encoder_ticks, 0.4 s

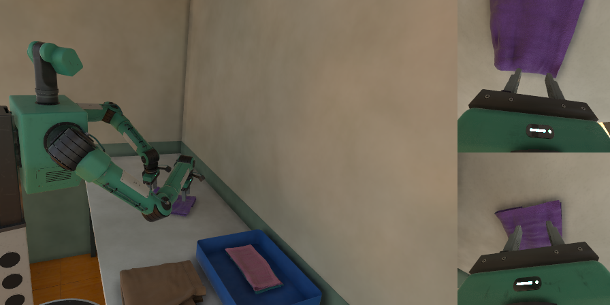R joints 45 5 -47 73 -145 90 91, 676 0 90, 16 15 -98, -73 -65 -22, 53. L joints 83 30 -113 103 66 -72 32, 550 137 88, 15 14 -98, -74 -64 -20, 52. Torso joints 743. Base. Camera -173 -1333 889, 61 73 -32, 79 -61 11
2564,2109,1516,2878,401,3068,3087,53,2988,2386,761,3221,2797,1230,2416,52,743,0,0,2048

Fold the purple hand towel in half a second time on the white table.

2562,2145,1468,2889,437,3082,3109,53,2952,2369,769,3209,2812,1256,2419,52,743,0,0,2048
